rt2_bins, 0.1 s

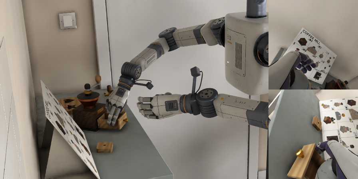R 562 -268 39, 30 -18 -94, 51 86 -1, 73, tips 15 4 124, 23 92 125, 6 92 125, -10 43 56, -22 42 51. L 500 115 251, 24 -96 -18, -97 -24 0, 50, tips 15 -14 125, 21 -79 126, 4 -79 125, -13 -80 122, -28 -81 109. Camera 842 1465 747, -20 -93 -31, -97 23 -6

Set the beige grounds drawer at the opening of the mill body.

0 128 127 128 128 128 125 101 128 128 128 128 128 128 128 128 128 128 128 128 128 128 128 128 128 128 128 128 128 121 128 128 128 128 128 128 128 128 128 128 128 128 128 128 128
